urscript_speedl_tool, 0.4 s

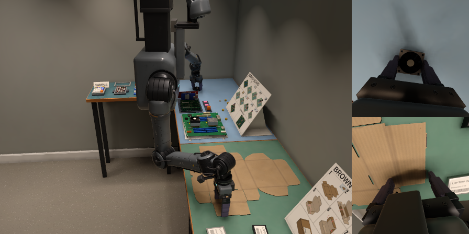R 177 874 933, 0 100 0, 14 0 -99, 94. L 167 880 2308, 13 97 21, 84 0 -54, 59. Base. Camera 897, -1 45 90, 100 1 0

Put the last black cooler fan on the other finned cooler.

speedl(in_tool([0.000, 0.000, 0.000, 0.00, 0.00, 0.00]), a=5) # right
rq_move(0) # right
speedl(in_tool([0.001, -0.009, -0.101, -0.01, -0.02, 0.07]), a=5) # left
rq_move(109) # left
set_base([0.000, 0.000, 0.000])
